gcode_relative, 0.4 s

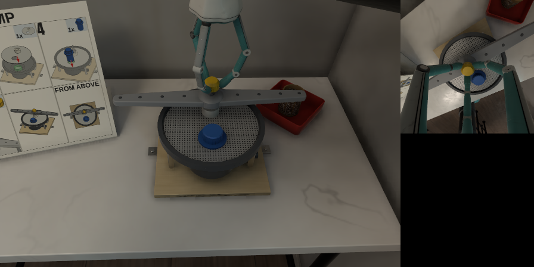R 537 -296 173, 0 0 -100, -85 -52 0, 23, tips 0 -17 198, 16 10 199, -15 9 199. Base. Camera 65 -258 560, 66 -3 -75, -2 -100 1

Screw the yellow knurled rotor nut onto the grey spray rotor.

G91 G1 X0.2 Y0.5 Z-6.6 A0.0 B0.0 C0.0 S8.6
